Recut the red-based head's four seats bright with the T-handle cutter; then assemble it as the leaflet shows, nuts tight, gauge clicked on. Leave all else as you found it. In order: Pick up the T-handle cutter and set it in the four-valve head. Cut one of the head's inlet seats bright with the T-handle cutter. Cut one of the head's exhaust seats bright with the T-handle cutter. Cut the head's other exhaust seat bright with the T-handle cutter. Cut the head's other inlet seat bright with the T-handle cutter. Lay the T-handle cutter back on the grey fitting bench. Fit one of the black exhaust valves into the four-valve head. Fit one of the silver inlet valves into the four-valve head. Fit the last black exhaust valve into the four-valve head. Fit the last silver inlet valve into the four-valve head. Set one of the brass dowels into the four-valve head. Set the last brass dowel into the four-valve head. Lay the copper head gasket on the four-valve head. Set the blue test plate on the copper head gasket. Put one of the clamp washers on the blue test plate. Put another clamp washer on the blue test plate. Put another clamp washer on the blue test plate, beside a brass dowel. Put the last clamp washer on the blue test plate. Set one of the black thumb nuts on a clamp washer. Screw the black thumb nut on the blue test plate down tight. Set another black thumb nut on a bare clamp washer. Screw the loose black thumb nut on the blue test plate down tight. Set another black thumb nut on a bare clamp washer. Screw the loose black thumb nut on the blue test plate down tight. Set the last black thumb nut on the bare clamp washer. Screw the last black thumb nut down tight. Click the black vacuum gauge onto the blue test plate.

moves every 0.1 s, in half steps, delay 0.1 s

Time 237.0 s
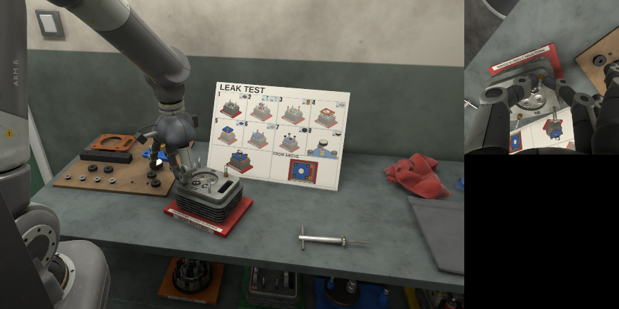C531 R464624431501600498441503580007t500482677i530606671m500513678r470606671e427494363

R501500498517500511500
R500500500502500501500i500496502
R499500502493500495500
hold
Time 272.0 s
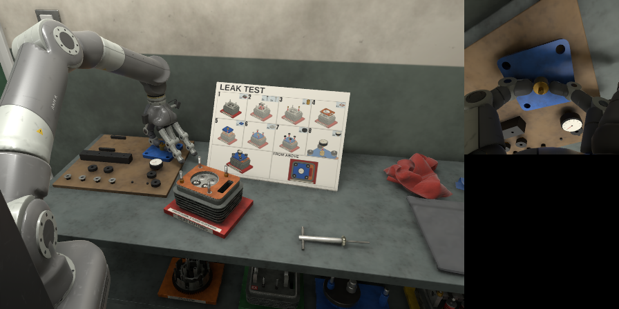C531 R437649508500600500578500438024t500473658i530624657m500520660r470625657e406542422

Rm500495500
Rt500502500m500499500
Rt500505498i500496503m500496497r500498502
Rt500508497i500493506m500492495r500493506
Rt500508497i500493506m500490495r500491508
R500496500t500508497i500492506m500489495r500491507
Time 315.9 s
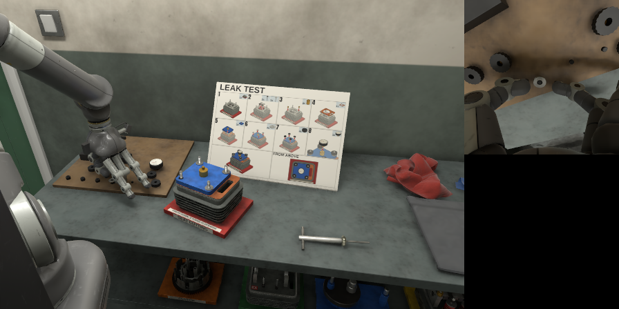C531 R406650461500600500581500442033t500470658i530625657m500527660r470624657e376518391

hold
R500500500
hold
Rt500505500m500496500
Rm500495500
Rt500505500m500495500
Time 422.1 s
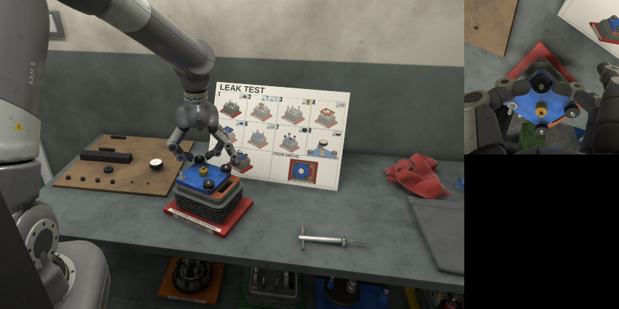C531 R476624449500600501598500521035t500470657i530605671m500528660r470605671e425502382

Ri500514490r500514490
Ri500511491r500511491
Ri500508493r500506495
hold
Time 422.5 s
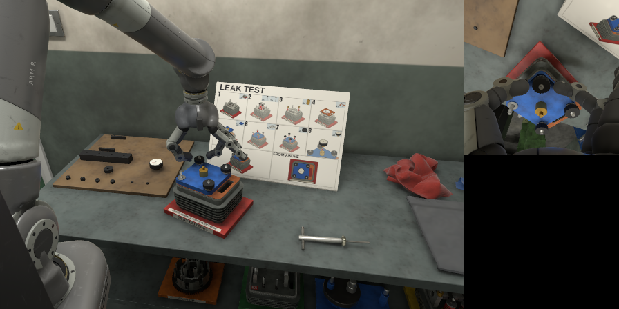C531 R476624449500600501598500521037t500469657i530621660m500529660r470622660e425502382

Rr500505496
Ri500501499r500504496
R500496500t500498501m500503500r500502498
R499488497500502500500i500501500
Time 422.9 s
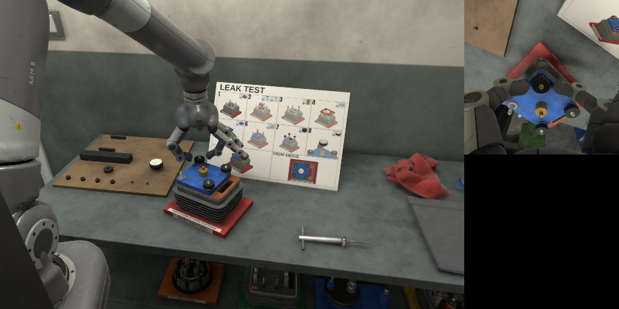C531 R476624450500600501598500521037t500469657i530624657m500529660r470624657e425502382

R497470497t500498500m500502500
R491440501500502500500
R475426507t500499500
R453436516498502499500
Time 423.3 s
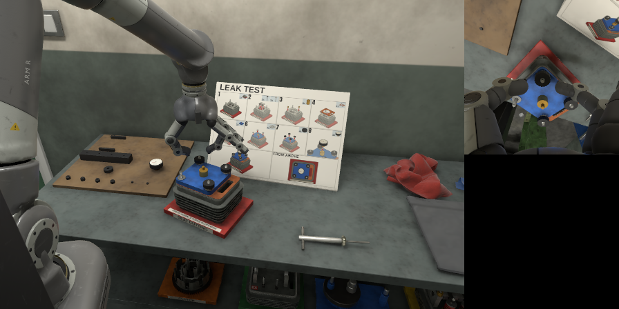C531 R474614450500600501598500519042t500467658i530625657m500532660r470625657e423499376

R429462526
R409502535499502502500
R398532539499504502500
R394548539
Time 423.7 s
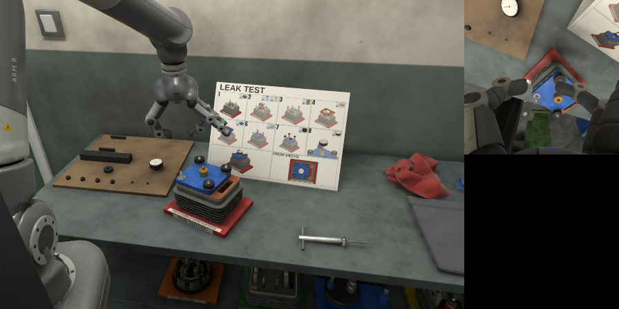C531 R457609456500600501598500517042t500466658i530625657m500532660r470625657e418499376

R392554539500504500500
R393554537
R395554537502502501500
R396554538502504501500
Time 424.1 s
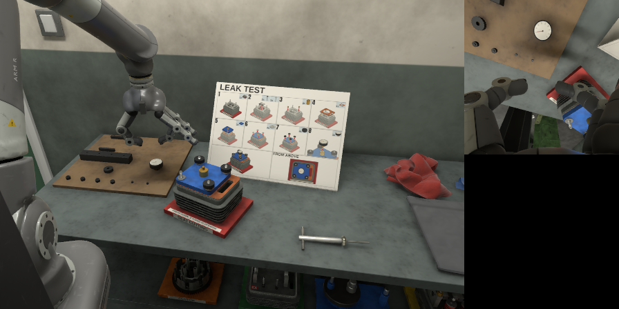C531 R434621464500600500599500515042t500466658i530625657m500532660r470625657e410502383

R395554537
R395554537502502501500
R402552536502502501500
R415546530
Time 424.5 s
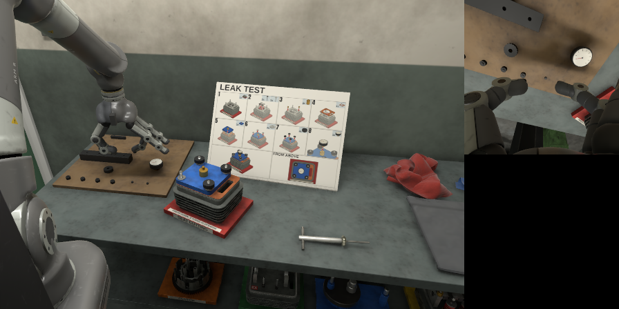C531 R410633472500600500599500512042t500466658i530625657m500532660r470625657e400509392

R435538523502502501500
R462530515
R483522506
hold
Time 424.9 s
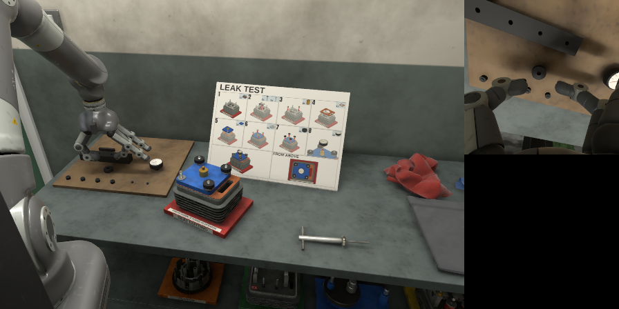C531 R398641477500600500599500511042t500466658i530625657m500532660r470625657e395514397

hold
hold
hold
R501510498
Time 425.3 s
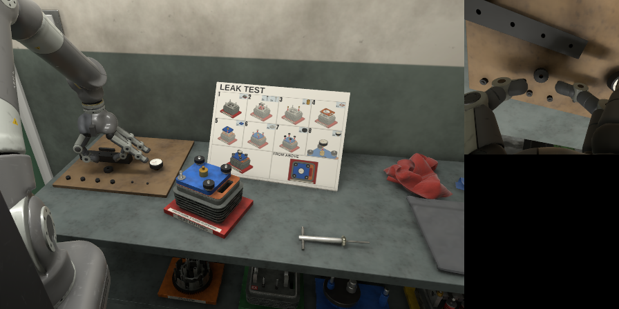C531 R398642477500600501599500511042t500466658i530625657m500532660r470625657e395514397

R503520499
R503534499
R503540499
R501536498
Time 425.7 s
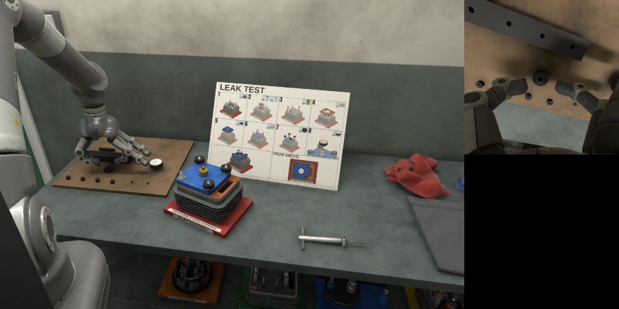C531 R398646477500600501599500511042t500466658i530625657m500532660r470625657e395516399

R500524500
R500512500
hold
hold
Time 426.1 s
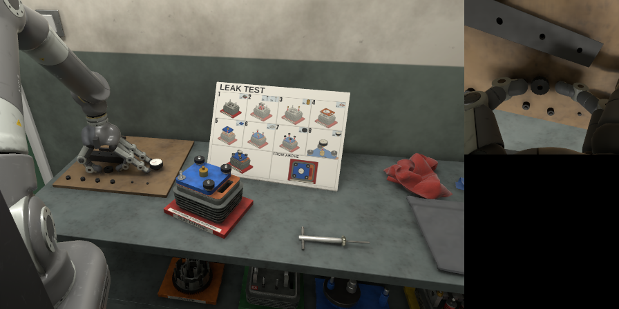C531 R398652477500600501599500511042t500466658i530625657m500532660r470625657e395518401

hold
Rt500506500m500495500
hold
Rm500495500
Rt500504500m500495500
Rm500495500
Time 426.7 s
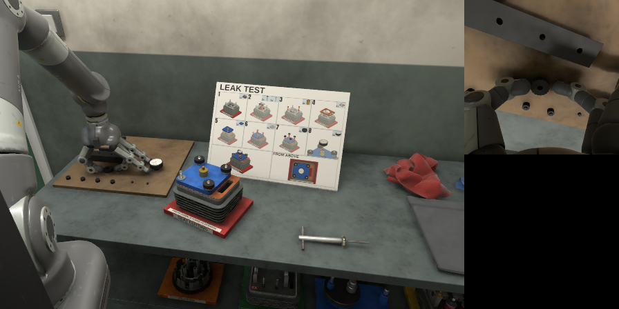C531 R398652477500600501599500511032t500472658i530625657m500527660r470625657e395518401

Rt500503500m500495500
Rt500503500m500495500
Rt500499499m500498499
Rt500501498i500498502m500496497r500496503
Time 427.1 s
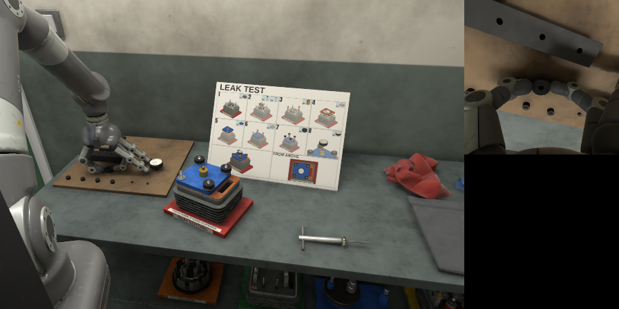C531 R398652477500600501599500511026t500473659i530625657m500523661r470625657e395518401

Rt500503497i500493506m500493496r500493506
R501494498i500492507r500493506
R501480498t500505499i500492507m500493498r500492506
R512460492500492500500i500492506r500492506
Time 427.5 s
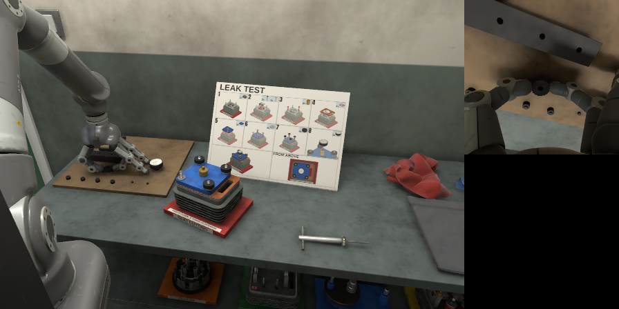C531 R398650476500600501599500511025t500473657i530617663m500521659r470617663e395517400

R532444480500478500500i500492506r500492506
R555436464500462500500i500493505m500492497r500492505
R577436447498446499500i500494504r500492505
R590442437498434499500i500497502r500492505
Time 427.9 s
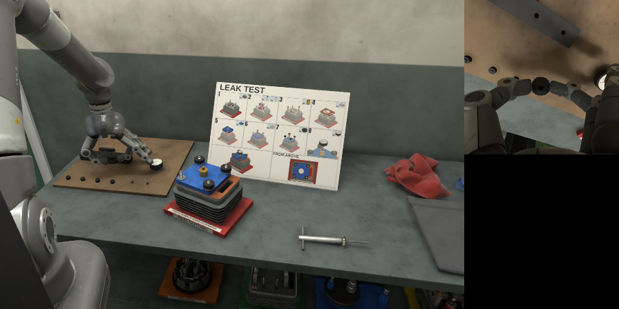C531 R410637469500600501592500538024t500474658i530609670m500521660r470607670e404507390

R598448434498424499500t500505498i500498501r500492505
R595452435498422499500i500498501r500493504
R589456439498424499500
R586460442498426499500i500497502
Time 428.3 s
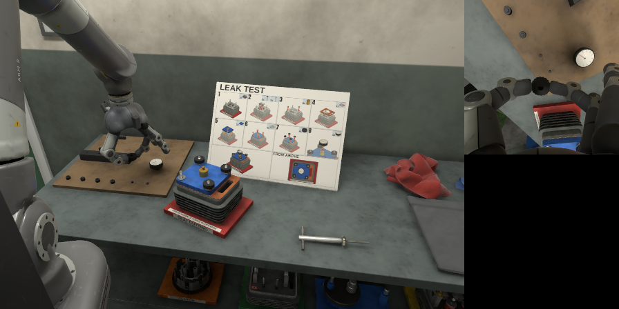C531 R430626455500600501556499583024t500474658i530606671m500521660r470599675e416499376

R586460442496428499500i500496502
R588458442496430499500
R588458441498434499500
R589458439498438499500i500498501r500499500
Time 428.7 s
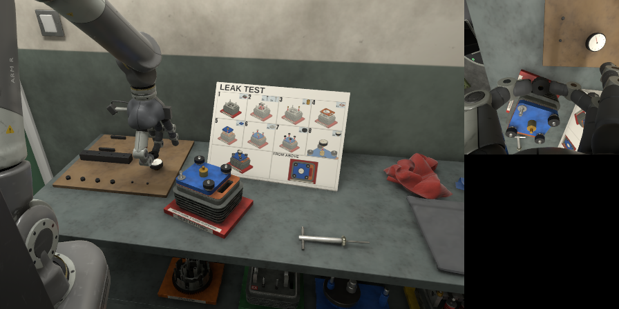C531 R449617442499600501506499600024t500474658i530602674m500521660r470598675e422494363

R580466446498452499500i500497501
R565476457498466499500
R541496473498482499500i500497501r500497501
R520510487498494499500i500496501
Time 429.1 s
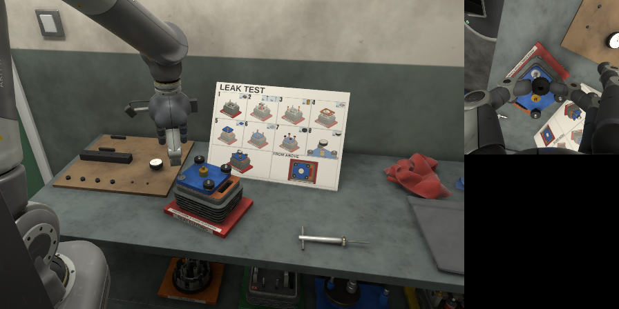C531 R463612432499600500478499598024t500474658i530598675m500521660r470597675e424493357

R506512496
hold
R500500500
hold
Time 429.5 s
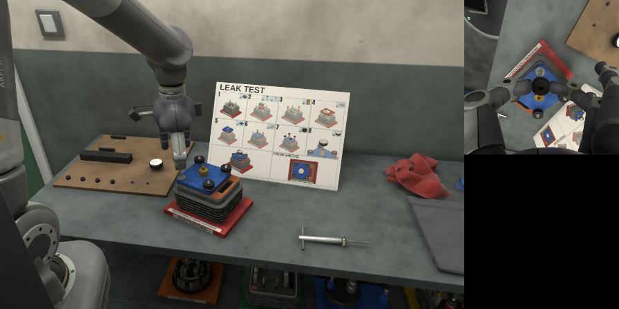C531 R464614431500600500478500597024t500474658i530595676m500521660r470595676e424493358

hold
R500510500
R501522498
R501528498
R501526498
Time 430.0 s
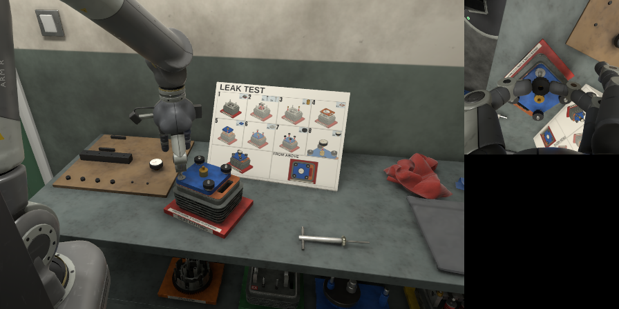C531 R464617431499600500478500598024t500474658i530595676m500521660r470595676e425493360

R501522498
R500518500
R500516500
R500516500
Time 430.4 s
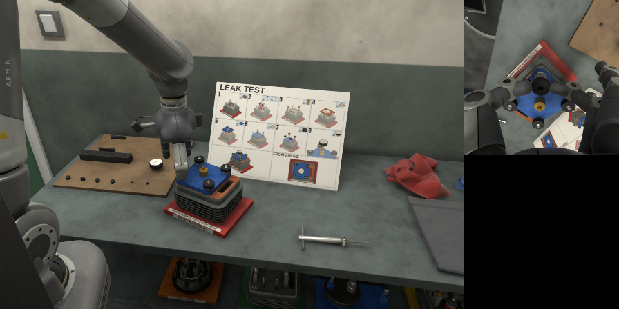C531 R464621431500600500478500598024t500474658i530595676m500521660r470595676e425494362

R500514500
R500512500
hold
hold
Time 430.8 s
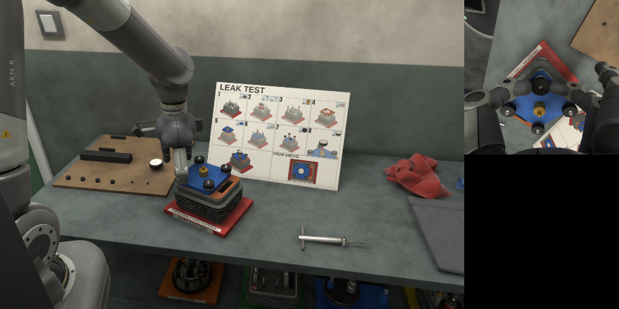C531 R464624431500600500478500598024t500474658i530595676m500521660r470595676e426495364

hold
Rt500504498m500494497
Rt500501499m500498499
Rt500499500m500501500
Rt500498500m500502500
Rt500497500m500503500
Rt500496500m500504500
Rt500492500i500513494m500508500r500514493
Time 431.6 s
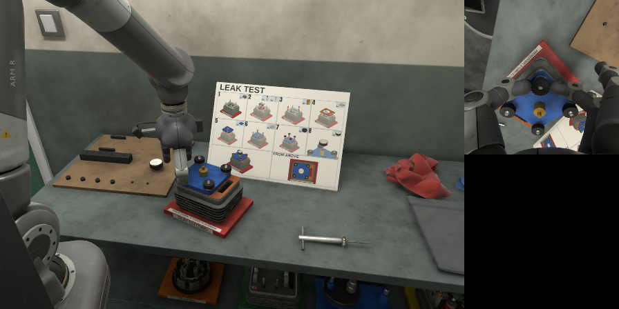C531 R464624431500600500478500598029t500471658i530595676m500524660r470595676e426495364

Rt500495500i500517491r500520489
Rt500497500i500520488r500523486
Ri500517488r500515489
R501502498i500512491r500510492
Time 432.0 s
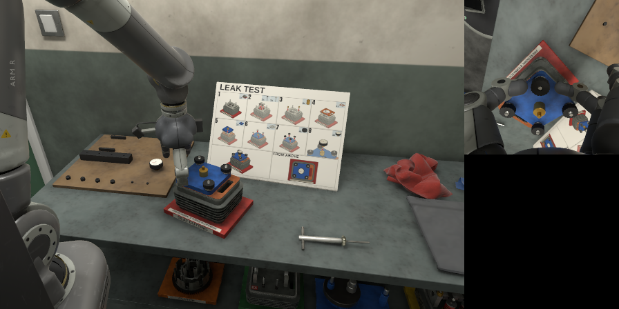C531 R464624431500600500478500598042t500466657i530616664m500531660r470619662e426495364

R503504486504500500500i500508493r500505496
R507508473510500502500i500505496r500503497
R522506468r500505496
R537502478504500501500
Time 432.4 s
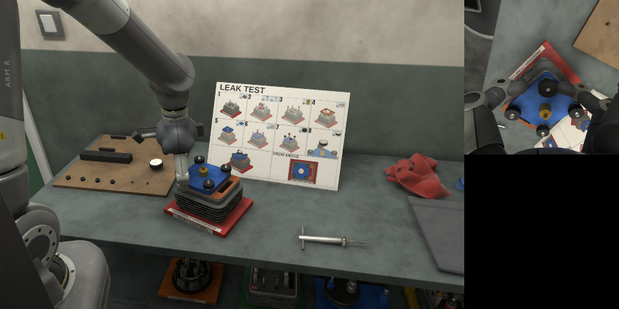C531 R466625427499600505478495597049t500466658i530625657m500538661r470622659e426494360

R526502532
R501498584m500490497
R473498562m500496499
R457500500m500499500
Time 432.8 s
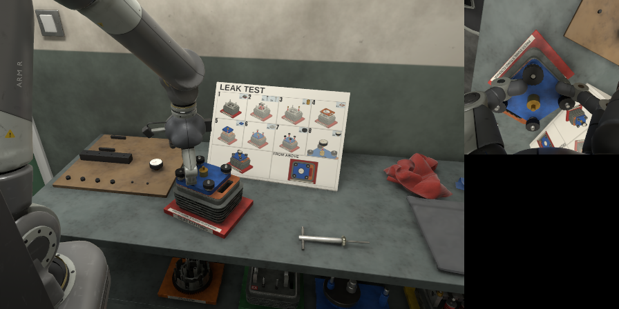C531 R468626438499600504478496597043t500464658i530625657m500531660r470624657e428496367

R444498484
R438498503t500505499
R465502473t500507499m500501500
R500504418t500509498
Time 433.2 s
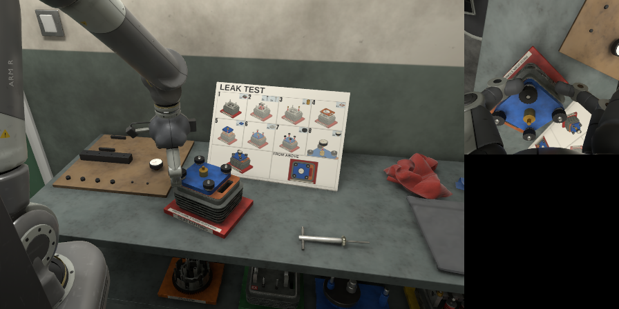C531 R459626433499600505478495597044t500464658i530625657m500531660r470625657e425494361

R529502434t500504499
R541500495t500501500
R550502516t500499500m500499500
R556502499
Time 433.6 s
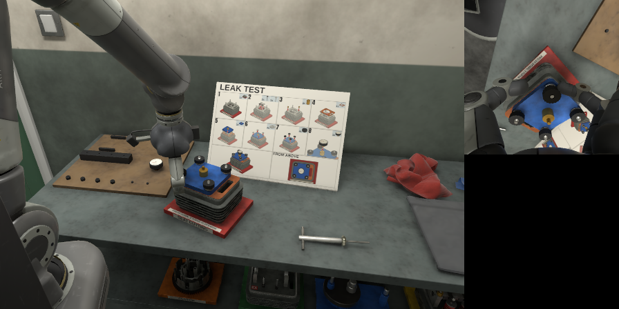C531 R465626427499600505477495597046t500467658i530625657m500537661r470625657e426493359

R533498531m500493499
R499496584m500490497
R472498564m500495498
R459500501m500499500
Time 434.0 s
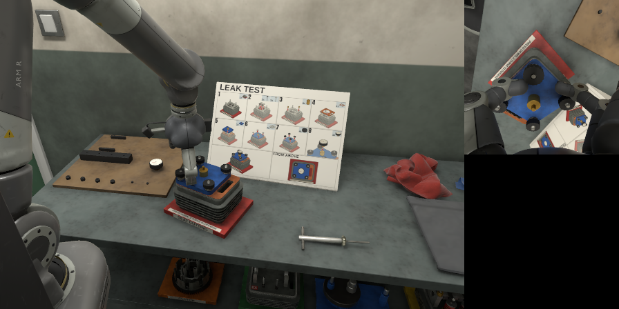C531 R468625438499600504478496597042t500465658i530625657m500530659r470625657e428496367

R443498486m500501501
R436500505m500502501
R464502473t500506499
R500504418t500509498m500501500
